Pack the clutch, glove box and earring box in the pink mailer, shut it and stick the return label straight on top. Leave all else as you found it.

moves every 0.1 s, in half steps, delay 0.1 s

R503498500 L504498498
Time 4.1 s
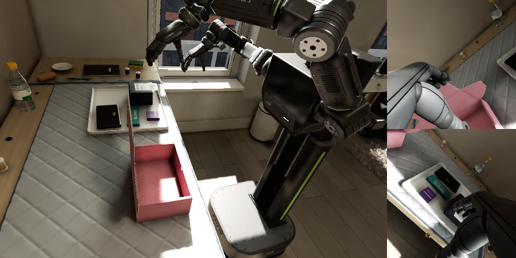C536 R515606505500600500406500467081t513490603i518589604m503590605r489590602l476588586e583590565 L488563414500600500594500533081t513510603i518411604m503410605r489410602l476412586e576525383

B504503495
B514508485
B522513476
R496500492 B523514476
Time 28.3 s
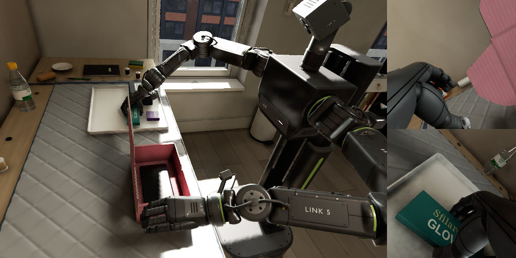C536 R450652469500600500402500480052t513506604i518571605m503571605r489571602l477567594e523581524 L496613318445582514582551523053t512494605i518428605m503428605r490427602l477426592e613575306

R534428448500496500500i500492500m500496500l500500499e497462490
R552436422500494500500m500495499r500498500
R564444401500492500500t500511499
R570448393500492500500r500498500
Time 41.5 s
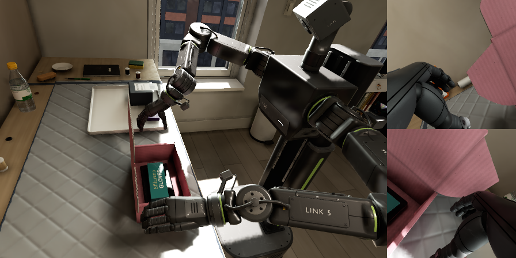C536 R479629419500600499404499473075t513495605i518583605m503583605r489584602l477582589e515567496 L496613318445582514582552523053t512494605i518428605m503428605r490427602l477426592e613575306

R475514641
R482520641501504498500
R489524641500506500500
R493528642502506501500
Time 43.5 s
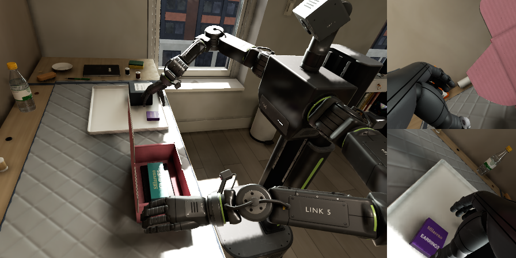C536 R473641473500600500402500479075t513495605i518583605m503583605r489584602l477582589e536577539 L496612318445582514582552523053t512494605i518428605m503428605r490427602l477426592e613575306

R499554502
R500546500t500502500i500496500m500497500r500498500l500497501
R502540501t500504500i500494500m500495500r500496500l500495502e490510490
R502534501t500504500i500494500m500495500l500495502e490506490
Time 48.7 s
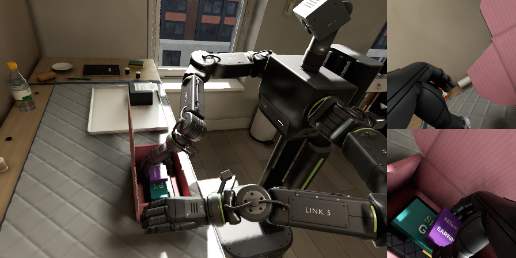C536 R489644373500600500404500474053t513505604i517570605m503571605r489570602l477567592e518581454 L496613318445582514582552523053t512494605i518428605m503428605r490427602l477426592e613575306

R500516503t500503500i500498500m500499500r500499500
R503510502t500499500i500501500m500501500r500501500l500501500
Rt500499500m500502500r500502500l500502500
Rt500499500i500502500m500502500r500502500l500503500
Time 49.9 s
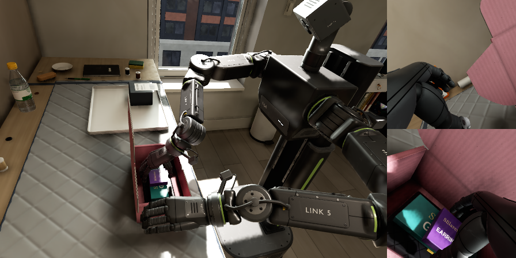C536 R489647373500600500404500474071t513497604i518581606m503581605r489581602l477581589e518585454 L496613318445582514582552523053t512494605i518428605m503428605r490427602l477426592e613575306

R508418510499500502500e496444512
R506404523497500505500t500504500i500497500m500497500r500497500l500499501e494424525
R492410553490498510500t500506500i500496500m500495500r500495500l500494502e484430565
R479430583483496517500t500506500i500496500m500495500l500496502e478446602
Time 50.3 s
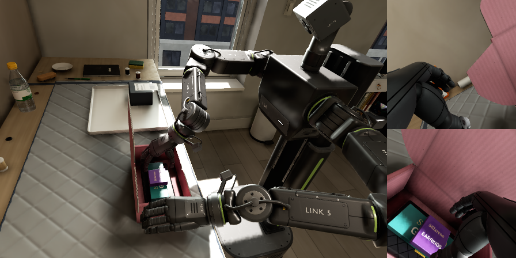C536 R490635375499600499404499474070t513498604i518580606m503580605r489581602l477582589e518576457 L496613318445582514582552523053t512494605i518428605m503428605r490427602l477426592e613575306

R464452611477494523500t500506500i500496500m500495500r500495500l500496501
R457468624473494528500i500496500m500496500r500495500l500499500
R455474630472494529500t500503500i500499500m500499500
R457478628472496529500t500508500i500497500m500498500e506514655 L497498500
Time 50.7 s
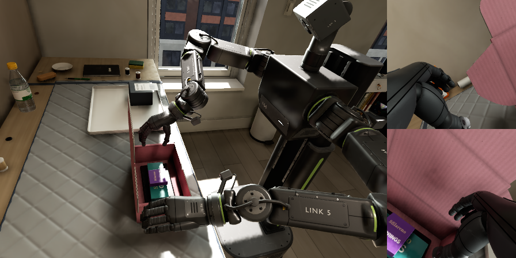C536 R483624393484597485406480472055t513506604i518574605m503573605r489573602l478572592e514569478 L496613318445582514582552523053t512494605i518428605m503428605r490427602l477426592e613575306

R457480628472496527500t500502500i500499500m500499500e520518656 L483500496
R455480627472494527500t500499500i500499500l500501500e532528649 L461504492502502501500
R443478619474494526500e540534635 L434506486
R429478602477496526500e539534608 L414508484
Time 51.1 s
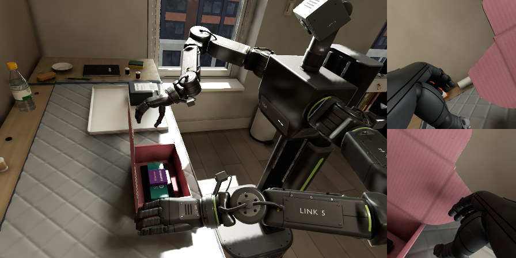C536 R475620415469589468412460474052t513508604i518573606m503573605r489572602l478572593e516572506 L492613317445582515582552523053t512494605i518428605m503428605r490427602l477426592e610575306

R405480558483498517500l499502499e518520544 L404508487
R389480515490498510500e496508492 L410508493500500500500
R384480480e476498447 L427502500
R394482463l500501500e472490429 L449500506
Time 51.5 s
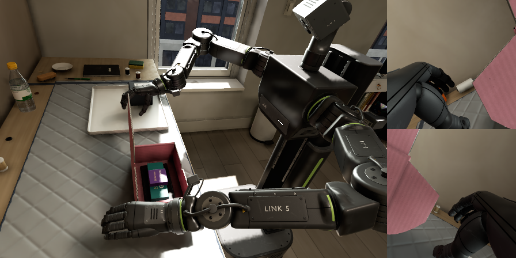C536 R457617424461582459417449477053t513507604i518573605m503573605r489572602l478572593e520576518 L476615315445582516583551523053t512494605i518428605m503428605r490427602l477426592e593572310

R421486457l500501500 L473498508
R448490459
R475494473l499502499
R490496486
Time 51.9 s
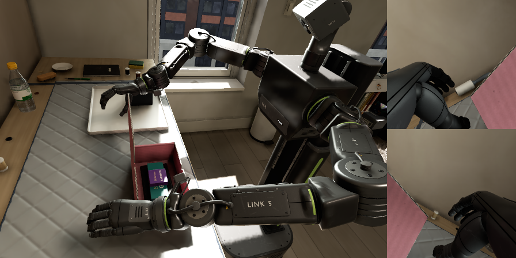C536 R444615417461582459417449477053t513507604i518573605m503573605r489572602l478572593e516575507 L471615316445582516583551523053t512494605i518428605m503428605r490427602l477426592e586571313

hold
Rl500501500
Rl500501500
hold
Rl500502499
R503500500
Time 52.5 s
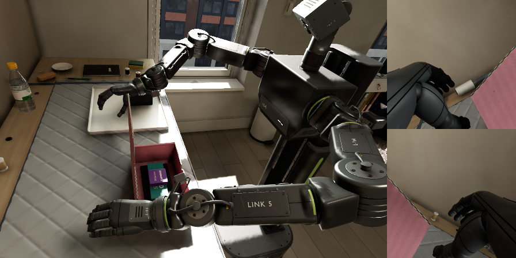C536 R443615416460582459417449477053t513507604i518573605m503573605r489572602l477572593e516575504 L471615315445582516583551523053t512494605i518428605m503428605r490427602l477426592e586572313

hold
Rl500501500
Rl500501500
hold
Rl499502499
hold
R509498491 L504498512
R516498477l500501500 L507498529
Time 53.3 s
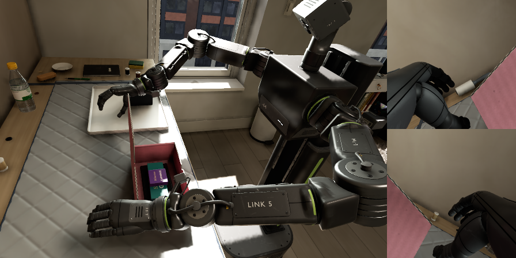C536 R443615415460582459417449477053t513507604i518573606m503573605r489572602l478571593e515575504 L471615315445582516583551523053t512494605i518428605m503428605r490427602l477426592e586572313

R527498472l500501500 L512498538
R533500477 L521498537
R535500488l499502499 L524498532
R535498492 L524498529
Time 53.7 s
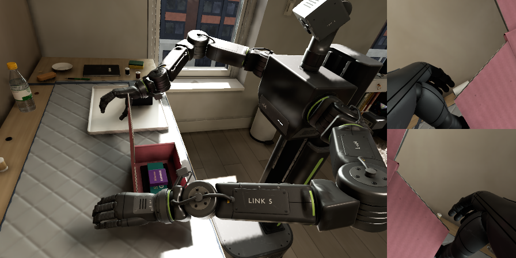C536 R446615411460582459417449477053t513507604i518573605m503573605r489572602l478571593e515576502 L472615320445582516583551523053t512494605i518428605m503428605r490427602l477426592e589574312

R535498492t500499500 L522498528
R534498490502500501500l499504499e499494494 L524500529498498499500t503500500
R541500487504502501500t504499501 L528500534496496499500
R548498484506504502500t507499501 L531498539494496498500t508500500
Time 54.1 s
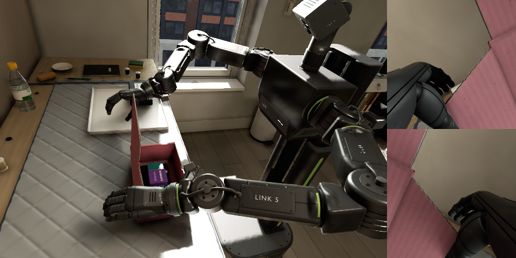C536 R452615410460582459418448477054t507506604i518573606m503573605r489572602l478571593e515576503 L476615324445582515583551523053t507494604i518428605m503428605r490427602l477426592e592576310

R551500480509506501500t508500501 L532498545491494499500t509500501
R552500475509508501500t509501501 L530500548491494499500t508500501
R546500469508506503500t508502500 L524500553492494497500t506499501
R544500462504504501500e493494461 L517500553t504499500
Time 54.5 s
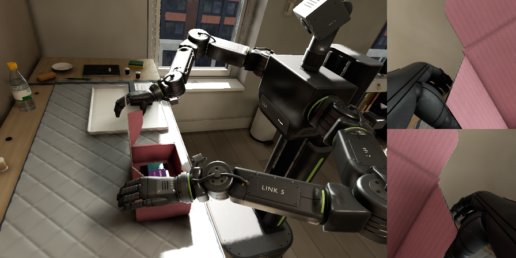C536 R460615408459583464417449476055t512505605i518573606m503573605r489572602l477574592e515574501 L482615331445583510582552523054t513494605i518428605m503428605r490427602l477426592e596578309

R535502461496496492500e495496472 L509502553509504494500
R526504462485486480500t502501500 L501506547524516490500
R516504470479474471500t501500500 L500506539533528484500t501500500
R512506479480466469500t501500500 L499508533534536482500
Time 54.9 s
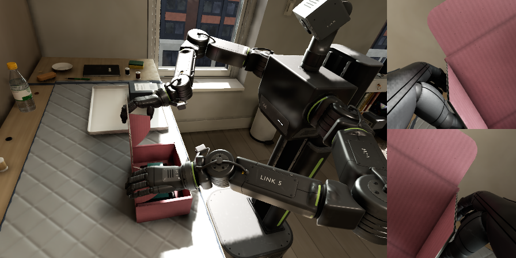C536 R466615402460584464417450476053t515507604i518573606m503573605r489572602l477575592e514574497 L484615338447584511584550523053t515493605i518428605m503428605r490427602l477426592e595578309

R512506486484464474500 L502506526526536487500t501501500e470416523
R518510495490470483500 L509508519516530494500e468402531
R524516500496476492500t502501500 L518510510507520497500t501502500e470404535
R528522505500482497500 L524516507501514498500e483438525
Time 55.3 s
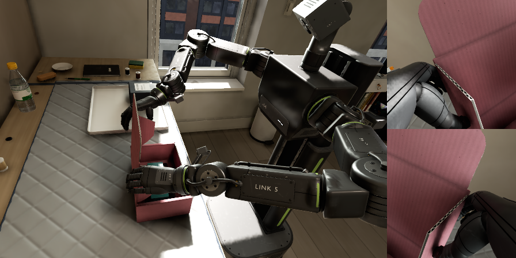C536 R469617397486584448415463463054t513506604i518573605m503573605r489572602l477575592e515574500 L484618345461584538592537511053t513493604i517427605m503428605r490427602l477426592e591567312

R529524503500484500500 L528522509498514499500i500501500e489474512
R527528504502488501500i500499500 L526530511497514498500e493500503
R522532503503490500500 L522534510497510498500e496508499
R519536504503494500500 L519536508497506498500e499520494
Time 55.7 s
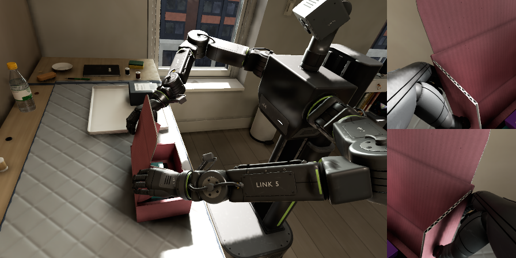C536 R474621398492584447419463454053t513507604i518573605m503573605r489572602l477575592e515576503 L488621347465584542593537503053t513494604i518428605m503428605r490427602l477426592e590560315

R516536501502496501500t501500501 L515534506498504499500e501530491
R515536503502498501500 L514534505t501500500e504538488
R511530505503498500500t501497501i500502500m500503500r500503500l500503499 L509530504497506500500t501502500i500500501m500498500r500498500l500498500e496524495
R502518511508496499500t501496500 L507520500490518498500m500498500e481496509
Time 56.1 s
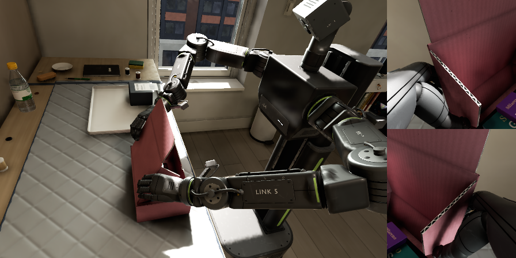C536 R476627398493585448421464451054t513506605i518573605m503573605r489572602l477575592e515580503 L491626347467585542593536499055t513494604i518426605m503428605r490427602l477426592e590564313

R495504518511494498500t501495500i500503500m500504500r500504500l500503499 L505510496483530493500t501502500i500501500m500498500e469476520
R493490527515494496500t501489499i500508500m500508500r500508500l500506497 L503506492476538488500e464474524
R498474535519494494500t501484497i500511499m500513500r500512500l500507497 L505506493475540487500i500504500e465482522
R506450541525498493500t501481494i500514496m500515498r501513498l500511494 L505506493482528490500t500495500i500503501m500501500r500503500l500503500e472494515
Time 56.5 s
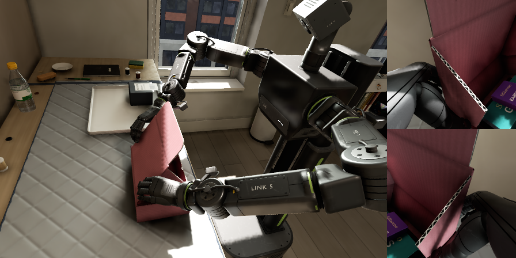C536 R476630401496588453422468447067t513500605i518579605m503578605r489578602l477578590e515576503 L491630346475589539593534483061t513496604i517422605m503424605r490426602l477424591e587562315

R509426543528504495500t499490497i500509497r500511498e529374491 Lt499499500i501507501r500499500l499500500
R501402523529512501500t499498499r500507498e530384477 Li501510501m500503500r500499500l500499500
R491384499529516508500 L505504503498502499500i501512501l500500501
R482376477528518512500 Li501513501m500504500l500499500
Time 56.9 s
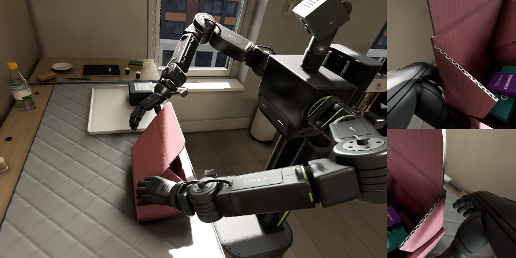C536 R476619408498594466420478444081t513484601i518593602m503592604r489593601l477587586e519557502 L492630345483592535591528470061t513495604i517419605m503423605r490426602l477424591e585561316

R479378468524518514500 Li501513501l500499500
R481398472518516513500e524442441 Li501514501m500503500
R487424481513512509500 L503504502i500514500m500503500
R492454490508506506500 Li500515500
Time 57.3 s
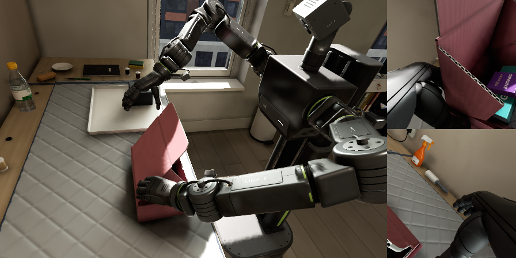C536 R472599404488598481416480450081t513486601i518593602m503593603r489594600l477587586e524542493 L492630345483592535591528469059t513495604i518421605m503426605r490425602l477423591e584561317

hold
Li499514500m500500501
Lm500499500
Lm500498500
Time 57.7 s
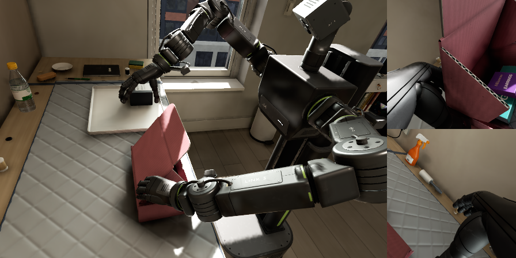C536 R471593402486598485415480451081t513486601i518593602m503593603r489594600l477588586e526539489 L492630346483592535591528469057t513495604i518424605m503428605r490425602l477423591e584561317

R506498499502500501500 Li500514501
R520490482507504505500
R537480458511506508500
R553478420513506509500 Li499513500
R558480392510506507500e510498392
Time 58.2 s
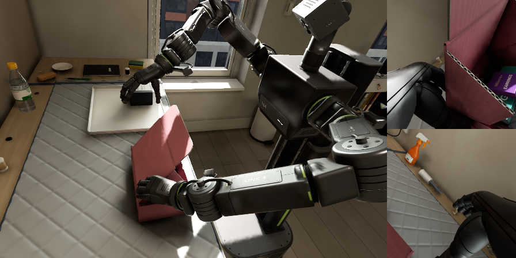C536 R472592401484598487415480452081t513486601i518593602m503593603r489594600l477588586e527537486 L492630346483592535591528469057t513495604i518426606m503426605r490425602l477423591e584561317

R556490371507504505500e510514378
R553500371504502501500l500502499e513522377
R559522405502500497500e514518407
R568544448501500491500l499502498e509512448 Li499512499
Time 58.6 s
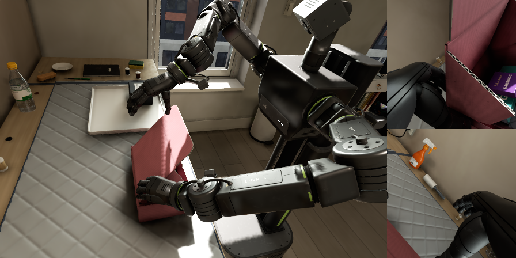C536 R483590379480598495414480453081t513486601i518593602m503593603r489594600l477589585e529538466 L492630346483592535591528469057t513495604i518426606m503426605r490425602l477423591e584561317

R575562491501500488500l499502498
R576572514502500487500l499503498 L500502500500498497500
R570582522503500485500l499503498 L479496492509490491500i500503500e476508510
R566590521505498486500 L452492481520480482500i500492501e457516519
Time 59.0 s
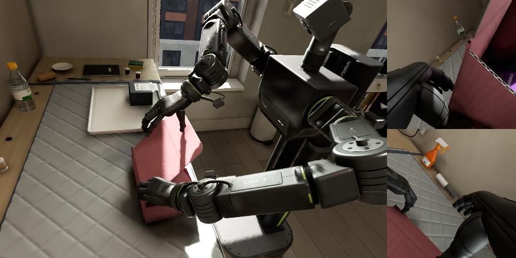C536 R495599373486599496413486453081t512486602i518593602m503593603r489594600l477590584e530539460 L492631345484592535591528469051t513495604i517437605m503426605r490425602l477423591e584561317

R555598519505500486500e473544496 L431492473530472475500i500489501e438526530
R547598516505500486500l500499500 L420496471535466468500e426536539
R537590514502500487500 L414502484536462466500e421546547
R528572509502500490500t502499500 L412510504535460468500i500498499e418552555
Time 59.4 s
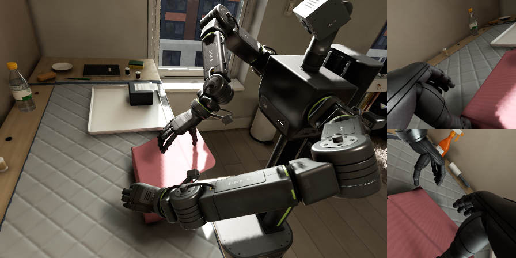C536 R505616376494600499412494453081t512486602i518593602m503593603r489594600l476592583e527545459 L482630341491588546597518486056t513495604i517428606m503426605r490425602l477423591e575564321

R519544508 L414528540532460469500e416554568
R511520505 L419542570527462472500e417552576
L436548592518472478500
Rt501499499 L453544594511482488500
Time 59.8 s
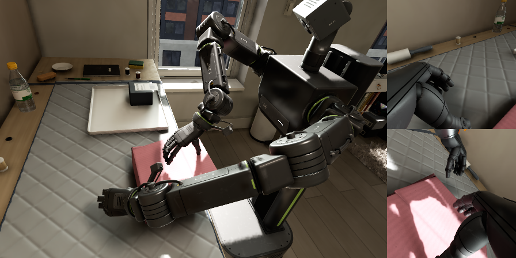C536 R509625377499600500412499452081t513486602i518593602m503593603r489594600l476591583e525549458 L467634346495579561599498510057t513495604i517426605m503426605r490425602l477423591e561573332

L472536583
L483530566
L492518543500498500500
hold
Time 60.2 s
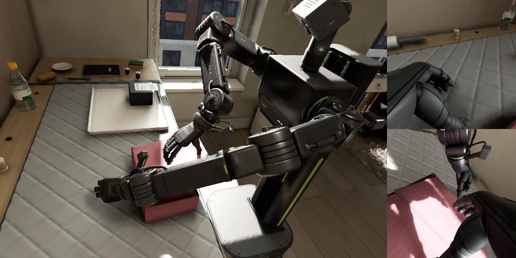C536 R509625378499600500412499452081t513486601i518593602m503593603r489594600l476591583e525549458 L460641359495576565598491518057t513495604i517426605m503426605r490425602l477423591e554577340

hold
hold
L503498502
R503502502
R508518506501496498500t499500500e485524507 L512498501500498500500
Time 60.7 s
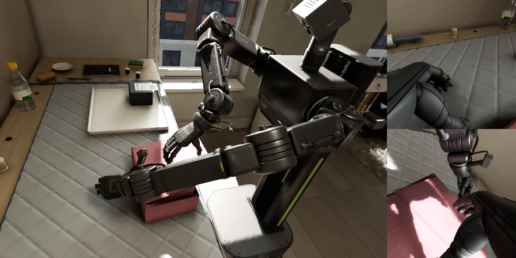C536 R509625378499600500412499453081t513485601i518593602m503593603r489594600l476591583e525549458 L459642363495576565598491518057t513495604i517426605m503426605r490425602l477423591e553577342

R518536510501492498500t499500501e476544510 L518498498500496500500
R522550513500490500500e473550510 L524496497500494500500
R525556513495490507500t499501500e477550508 L524496497500492500500
R519548511491492523500e482548502 L526496498500492500500
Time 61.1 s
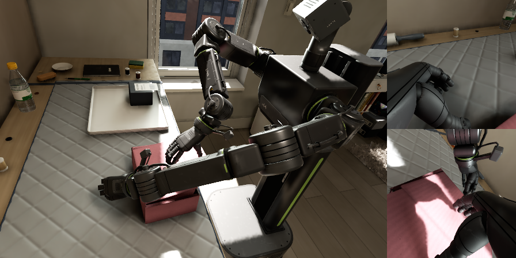C536 R511630379500600501414500449081t513485602i518593602m503593603r489594600l476591583e522554459 L462642362493576565598491520057t513495604i517426605m503426605r490425602l477423591e555575339

R513540509485496539500 L526496498500492500500
R507530505483498549500
R503526502481500552500e498546472 L510498500
R506522502480500549500e497556473
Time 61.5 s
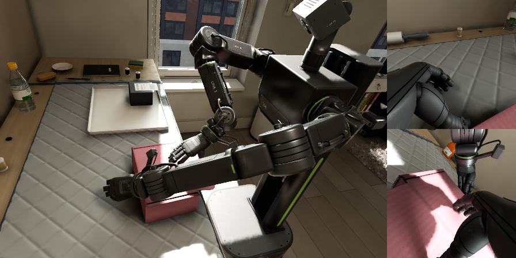C536 R513638380478597492418477447081t513485601i518593602m503593603r489594600l476591583e520561458 L465642362490576564596492525056t513494605i517426605m503426605r490425602l477423591e558571336

R510522502482500543500e504542466 Lt499502500
R519520504487498532500e527498443
R526518508490498525500e552456422
R529514511493500520500t502500500e574436408
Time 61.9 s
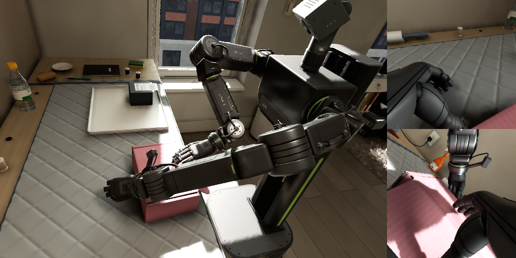C536 R514641380456588483426454450081t511486601i518593602m503593603r489594600l476591583e521567452 L466642362490576564596491525057t513495605i517426605m503426605r490425602l477423591e558572336

R522512513494502515500e579446411
R512506511496502512500t503499500e561464438
Re533484467
Lt500503500
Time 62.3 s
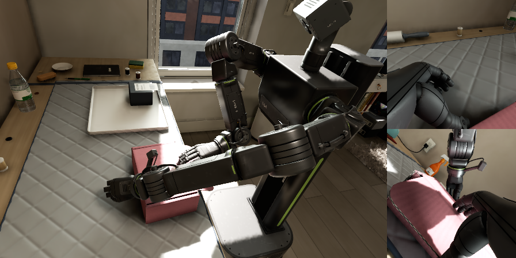C536 R518643381449584481430447452081t514485601i518593602m503593603r489594600l476591583e533557438 L466642361490576565596491525056t512494605i517426605m503426605r490425602l477423591e558572336

Rt500501501
R500500503t499501501 L502498504t500503499
R500498503t499500500i500501499m500502499r500502499l500501499 Lt501503499
R496490499501500498500t498501500 Lt501504499
R491478499501500496500e488490521
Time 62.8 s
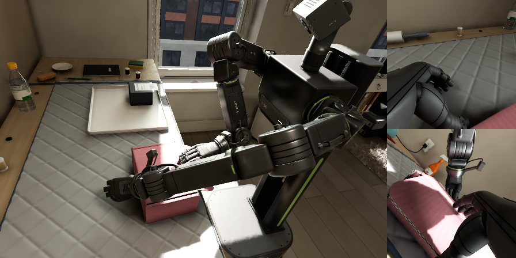C536 R518643381448584481431446452081t514483601i518593602m503594603r489595600l476591583e535556436 L465642362490576565597491525055t512494604i517426605m503426605r490425602l477423591e558572336

R488470496501500496500l500501500e481488531 Lt501505500
R485466497501500496500t498502501e476490537 Lt501506500
R483466496502500494500t498503501e474494540 Lt501507500
R483464496502500494500e471496545
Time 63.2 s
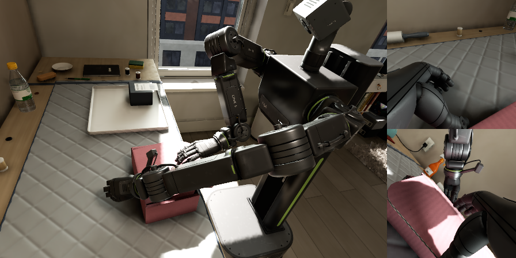C536 R516638381451585482429449451081t514481599i518594601m503595602r489596599l476593582e532554440 L465642362490576565597491525055t512493605i517426605m503426605r490425602l477423591e558572336

R483462496502500494500t498506502e468502549 Lt501508499
R482464495502500494500e467510548 Lt502508499
R477466494t498506502e468512546 Lt502509499
R473470493501500496500t498507502e470518543
